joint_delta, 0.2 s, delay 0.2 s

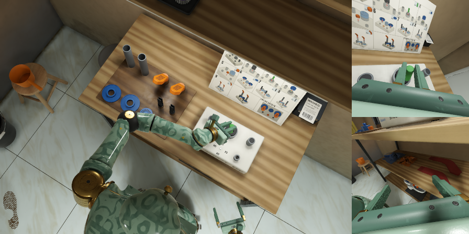R joints -25 20 4 84 132 -53 72, 287 -258 702, 68 63 -37, 70 -71 5, 110. L joints 74 14 -90 91 29 -59 -78, 585 -77 976, 74 -45 -50, -38 -89 24, 20. Torso joints 355. Base. Camera 144 -47 2266, 26 15 -95, 51 -86 0

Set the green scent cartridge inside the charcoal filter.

L502507451481352602428480 B500500500
